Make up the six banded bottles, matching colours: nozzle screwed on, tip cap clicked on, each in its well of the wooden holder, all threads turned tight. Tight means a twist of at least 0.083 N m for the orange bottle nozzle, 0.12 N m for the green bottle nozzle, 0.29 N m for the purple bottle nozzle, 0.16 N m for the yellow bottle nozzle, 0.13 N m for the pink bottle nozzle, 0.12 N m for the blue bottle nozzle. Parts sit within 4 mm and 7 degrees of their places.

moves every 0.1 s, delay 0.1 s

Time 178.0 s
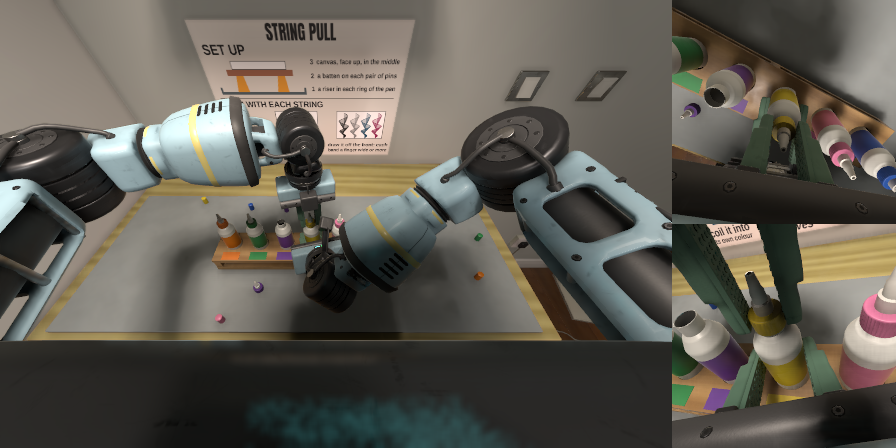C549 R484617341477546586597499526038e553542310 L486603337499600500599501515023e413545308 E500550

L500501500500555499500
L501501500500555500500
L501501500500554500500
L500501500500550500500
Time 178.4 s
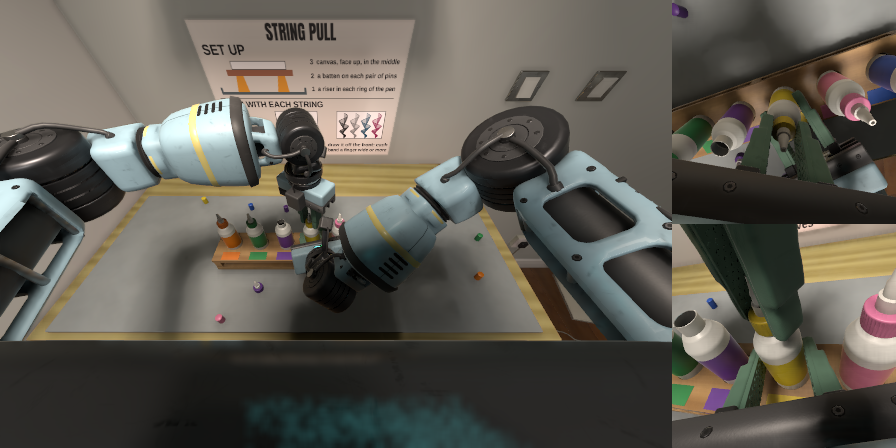C549 R484617341477546586597499526038e553542310 L486604337500600500579500438023e413545308 E500550

L500501500500532500500
L500501500500512500500
hold
hold
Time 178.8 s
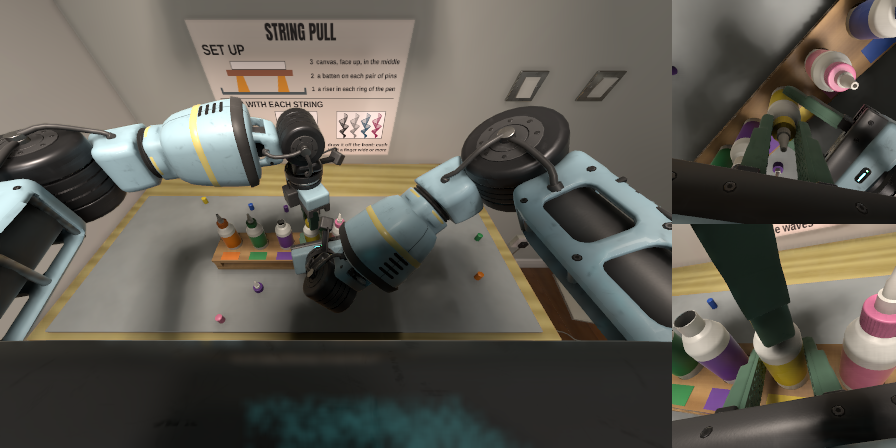C549 R484617341477546586597500526038e553542310 L486604337500600500549500413023e413545308 E500550

L500501500500499499510
L500501500500499499508
hold
hold
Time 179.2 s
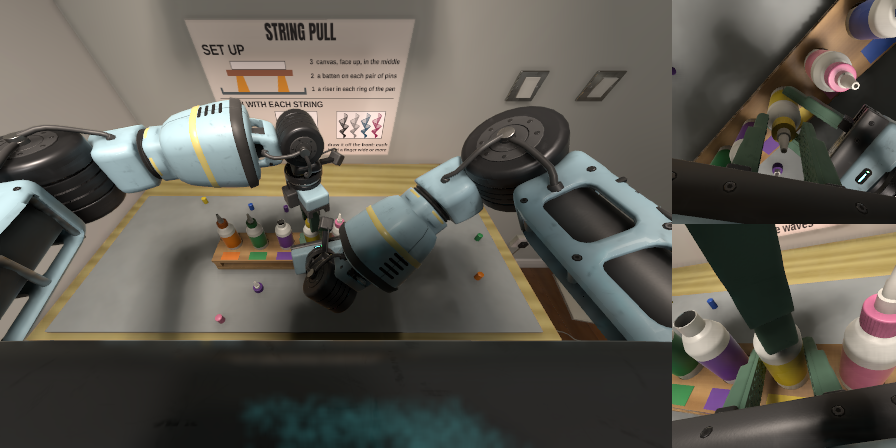C549 R484617341477546586597500526038e553542310 L486604337500600500550499413031e413545308 E500550

L500499500500496500500
L499499500500477500500
L499499499500456500500e499496500
L499500499500446500500
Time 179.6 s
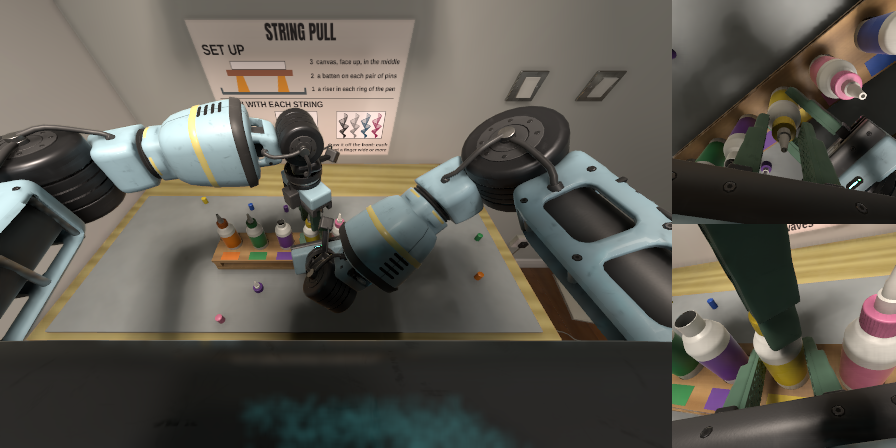C549 R484617341477546586597500526038e553542310 L486604337500600500569500427031e413545308 E500550

L500500500500445500500
L500500500500444500500
L500500500500444500500
L500500500500444500500
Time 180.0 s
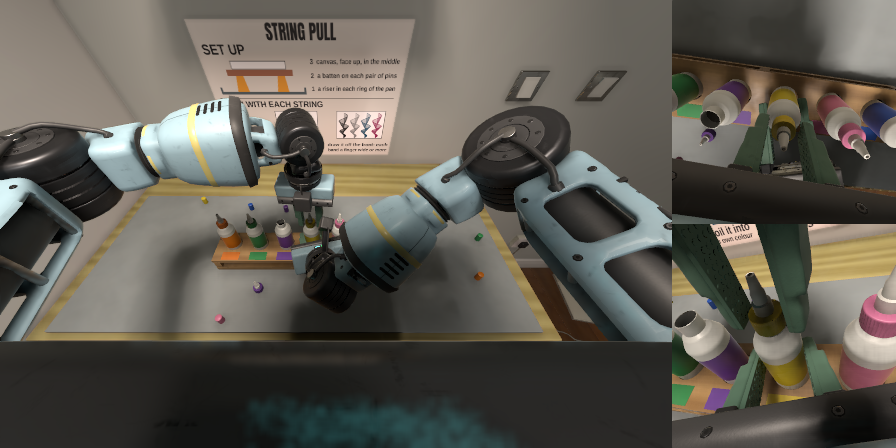C549 R484617340477546586597500526038e553541309 L486603337500600500600500501031e413544308 E500550

L499500500500444499500
L499500500500445499500
L500500500500444500500e500497500
L500500500500444500500
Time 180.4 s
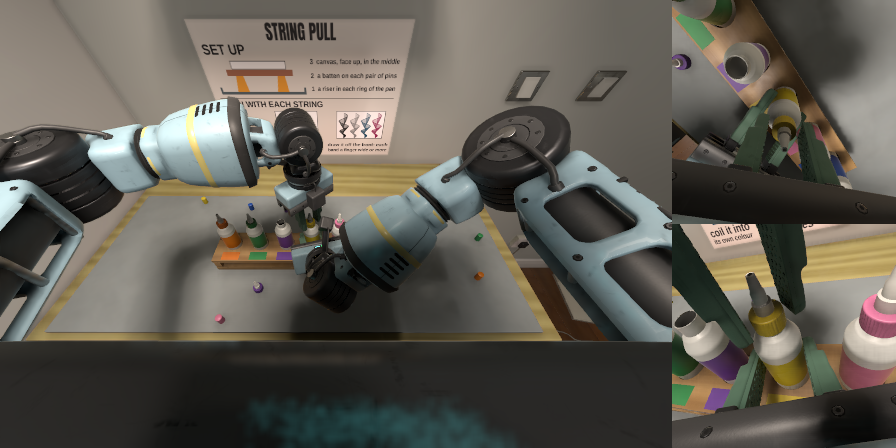C549 R484617340477546586597500526038e553541310 L486603337500600500567500575031e412545308 E500550

L500500500500444500500
L500501500500445500500
L500500500500444500500
L500500500500445500500
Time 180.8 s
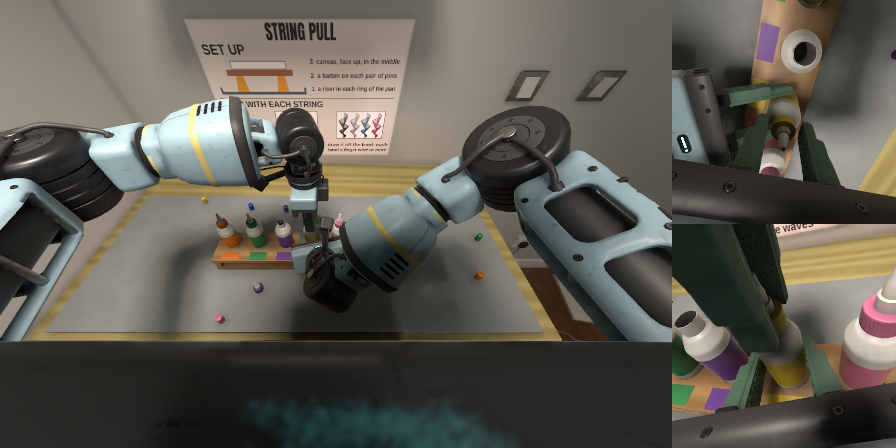C549 R484617340477546586597500526038e553541310 L486604337500600500490500600031e413544308 E500550

L499500500501444500500
L500500500501444500500e499497499
L500500500500444499500
L500500500500445499500
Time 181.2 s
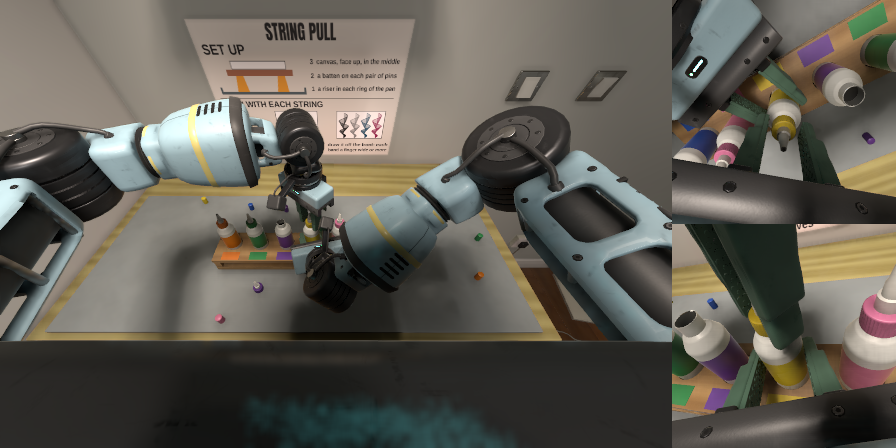C549 R484617341477546586597500526038e553542310 L486604337500600500419500559031e413544308 E500550

L499501499500448500494
L500500500500467500500
L500499500500488500494
L500500500
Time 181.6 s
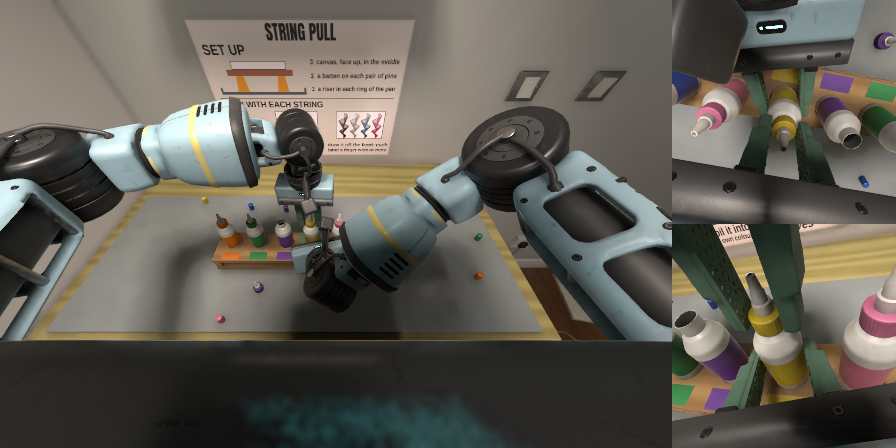C549 R484617341477546586597500526038e553542310 L486604337500600500400500503023e413545308 E500550

L500500500500504500494
L500500500500522500500
L500501500500541500500
L500501500500551500500
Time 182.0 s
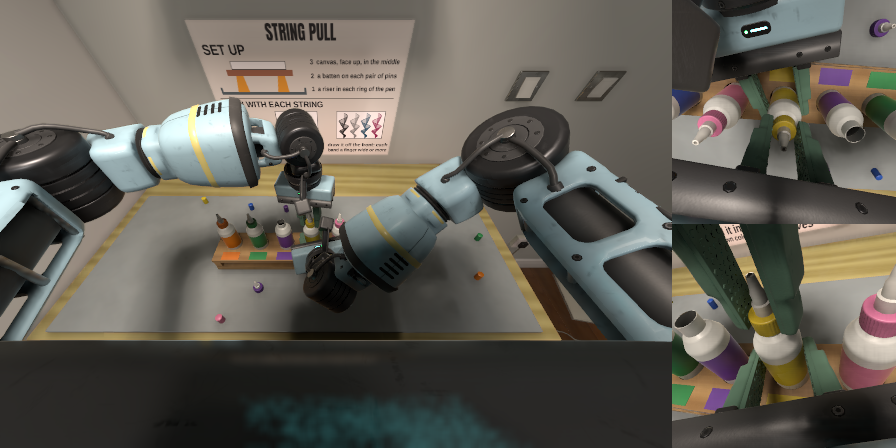C549 R484617341477546586597500526038e553542310 L486604337500600500403500524023e413545308 E500550

L500501500500553500500
L500501500500553500500e500497500
L500501500500552500500
L500501500500552500500
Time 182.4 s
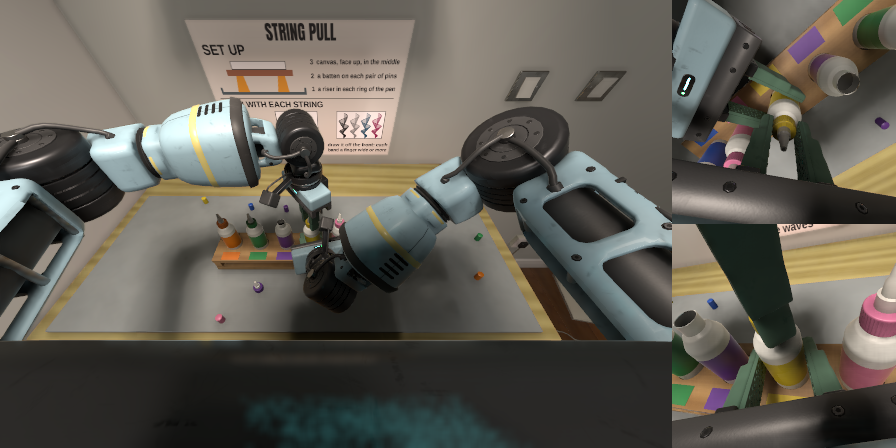C549 R484617341477546586597500526038e553542310 L486604337500600499449500586023e413545308 E500550

L500501500501553500500
L500501500501553500500
L500501501500552500500
L500501501500552500500
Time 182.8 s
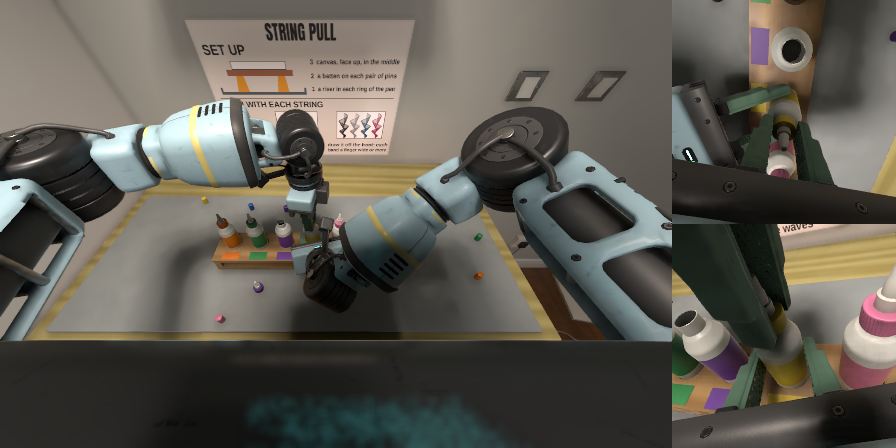C549 R484617341477546586597500526038e553542310 L486604337500600500524500597023e413545308 E500550

L500501501500553500500
L500501501501553500500
L500501501501552499500
L500501501500552499500e498497499
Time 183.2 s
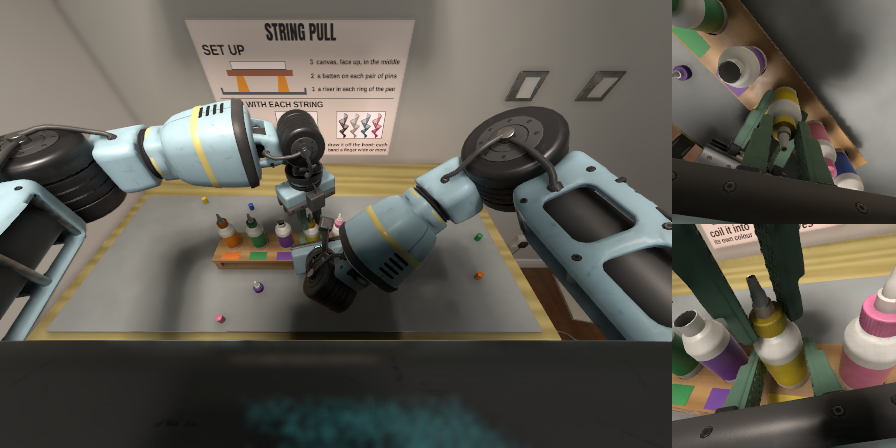C549 R484617341477546586597500526038e553542310 L486604337499600500586501551023e413545308 E500550

L500501501500552499500
L500501501500553500500
L500501500500553500500
L500501500500552499500
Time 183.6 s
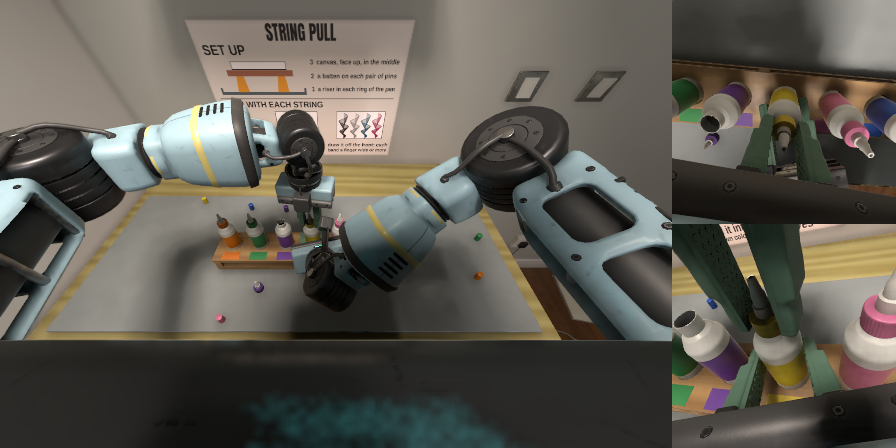C549 R484617341477546586597499526038e553542310 L486604337499600500597501476023e413544308 E500550

L500501500500549499500
L500501500500531499500
L500501500500513500500
hold
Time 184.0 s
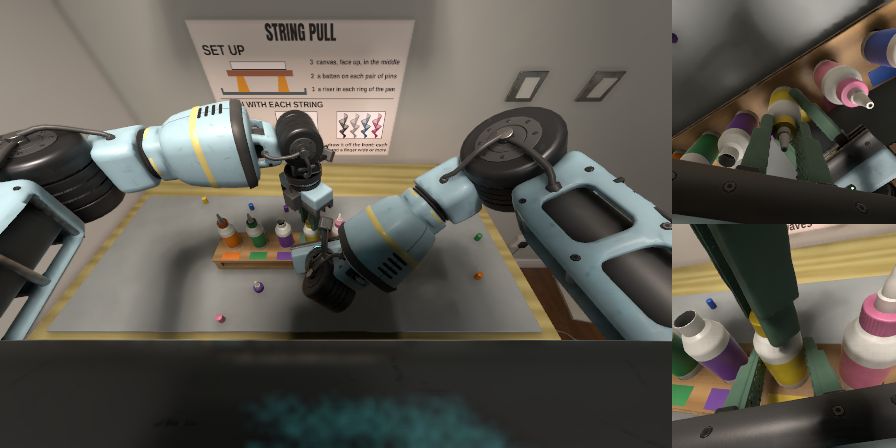C549 R484617341478546586597499525038e553542310 L486604337500600500570500428023e413545308 E500550

hold
R499500501500499501513 L500501500500500500512
hold
L500500500
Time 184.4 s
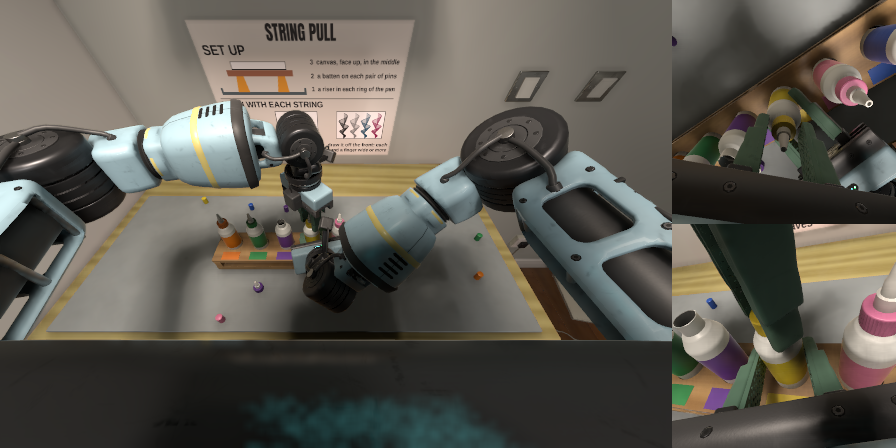C549 R484617341477546586597500526046e553542310 L486605337500600500569500427035e413545308 E500550

hold
R501500499 L500498500
R502499494 L500491500
R504497488 L500483500
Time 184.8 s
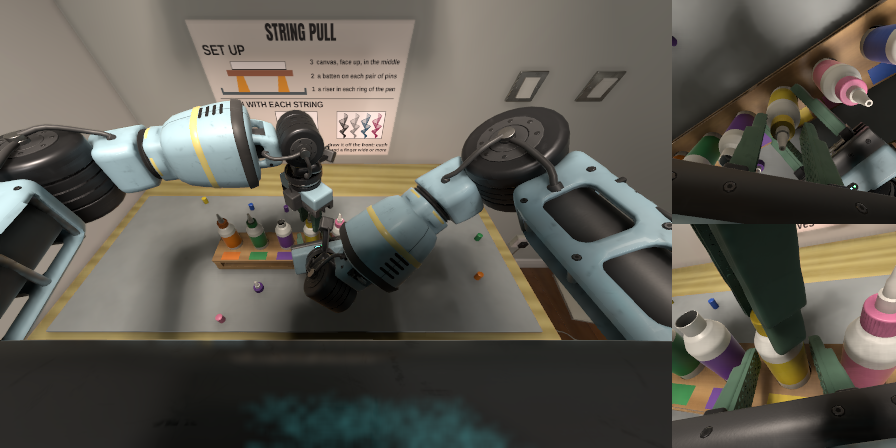C549 R484617340477546586596500526050e553542310 L486604337500600500569500427035e413545308 E500550

R506494480e499495500 L499474500500499500500
R508493474e497495500 L498471498500496500500
R510493472e499497500 L494479495500486500500
R511493475e501499500 L489491491500474500500
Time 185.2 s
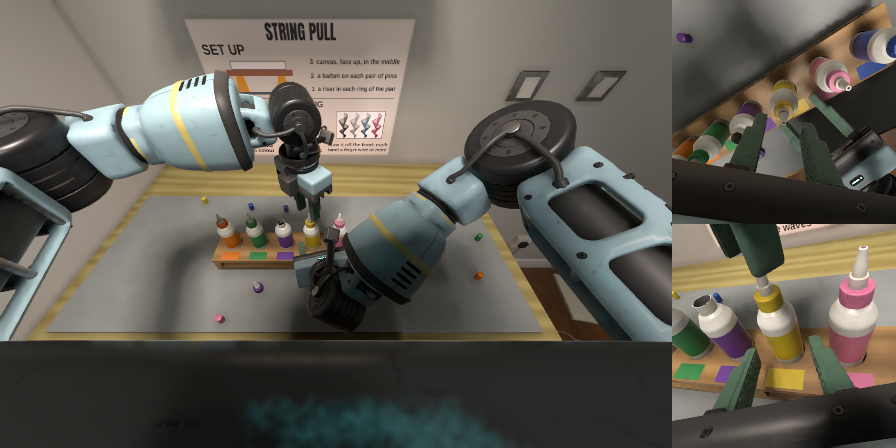C549 R487614331476546586596500526050e553540309 L485593336500600500572500431035e412540308 E500550

R510495484e503498500 L484499487500462500500e482495493
R509498492 L481504485500454500500e478497491
L479511484500451499500e476502490
L479519483499451499500e476507490
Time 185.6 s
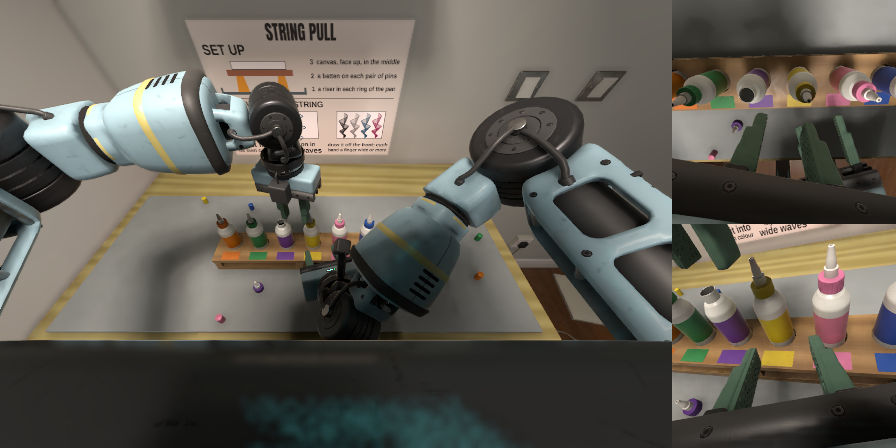C549 R491612325476546586596500526050e555539310 L478593331500600501599500483035e405538305 E500550

L479523484499451500500
L479523484500451500500
L480524484500452500500
L480523484500452500500
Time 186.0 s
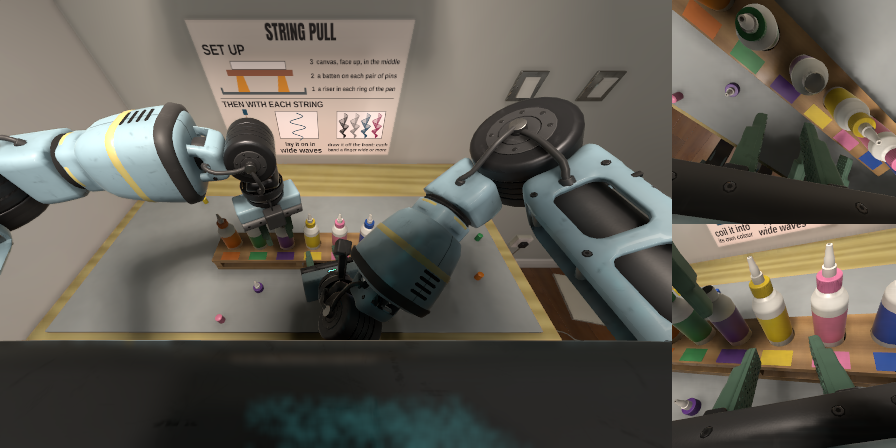C549 R491613324476546586596500526050e555539310 L469603324500600500585500553035e395542301 E500550

R501500500 L480524484500451500500
L480524484500451500500e481511486
R500500500 L480523485500452500500e481510486
L480523485500453499500e481511485
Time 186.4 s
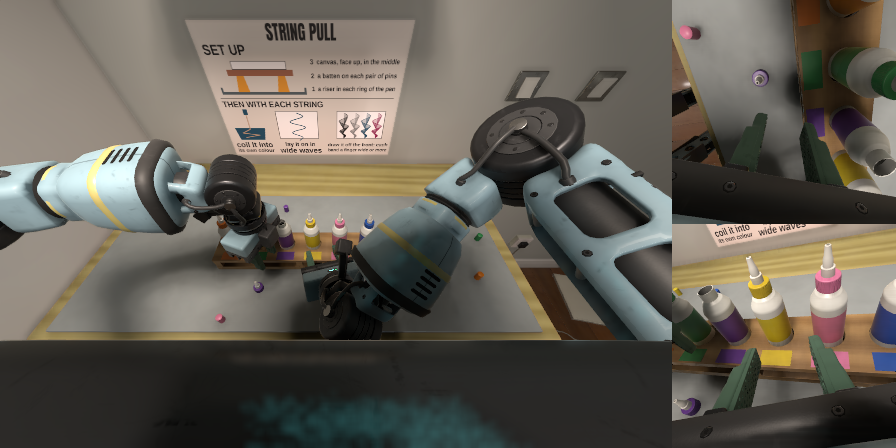C549 R492613325476546586596500526050e555539310 L460613317500600500528500596035e386547296 E500550

L482521486499458499500
L485516488500465500500
L490512492500475500500
L494508495500484500500
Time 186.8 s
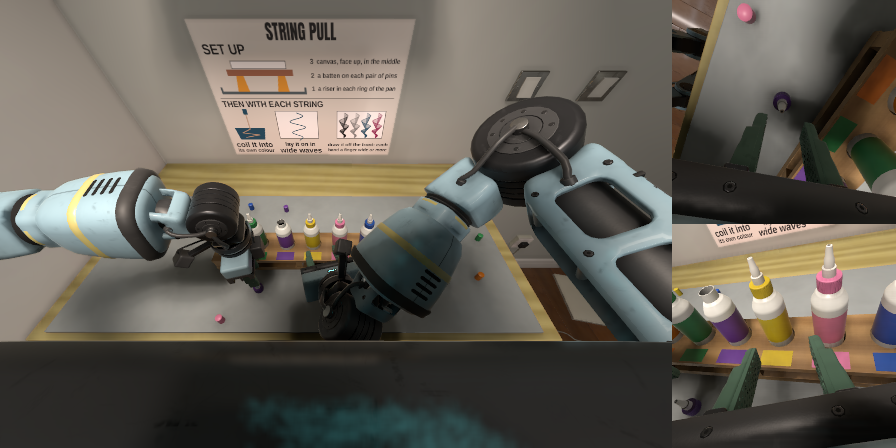C549 R491612324476546586596500526050e555539310 L452621311500600500471500596035e379552289 E500550

L497503498500492500500
L499501499
hold
hold
L501506500
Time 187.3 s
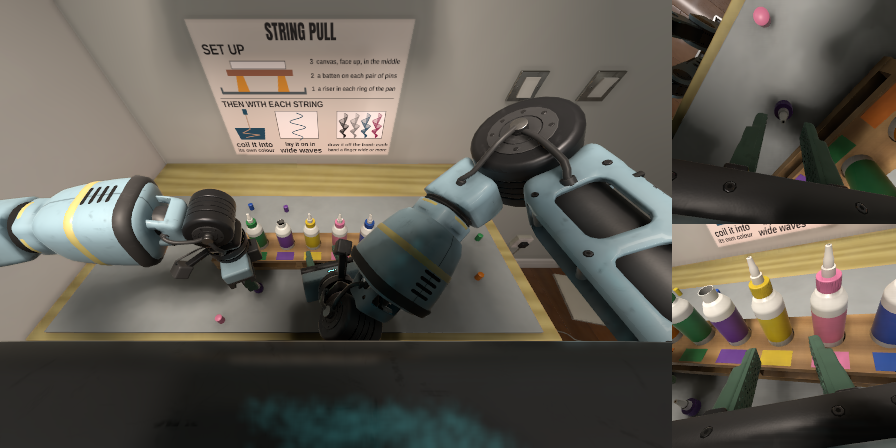C549 R491612324477546586596500526050e555539310 L451622311500600500461500592035e377553287 E500550

L501513500
L501520500
L501522500
L500520500
